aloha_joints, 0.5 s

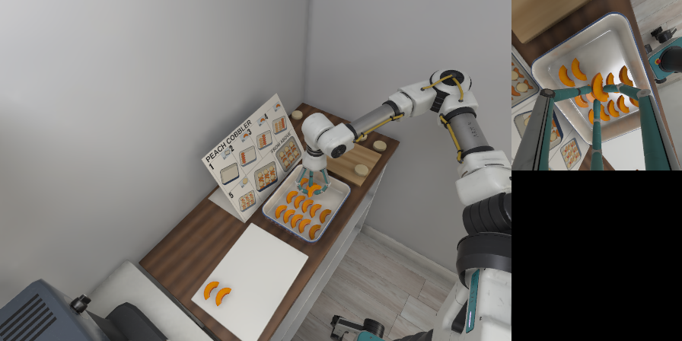R joints 117 66 -119 123 95 -79 -59, 494 -317 86, 0 1 -100, -40 92 1, 25, tips 0 -18 199, 18 11 199, -15 9 199. Torso joints 343. Base. Camera 301 315 989, 36 -53 -77, -87 -48 -7
[2.037, 1.151, -2.073, 2.148, 1.651, -1.375, -1.030, 0.14, 0.000, -0.018, 0.199, 0.018, 0.011, 0.199, -0.015, 0.009, 0.199, 0.343, 0.000, 0.000, 0.000]

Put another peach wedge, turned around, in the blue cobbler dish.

[1.985, 1.232, -2.099, 2.122, 1.580, -1.355, -1.440, 0.06, 0.000, -0.016, 0.198, 0.012, 0.007, 0.198, -0.012, 0.009, 0.198, 0.343, 0.000, 0.000, 0.000]
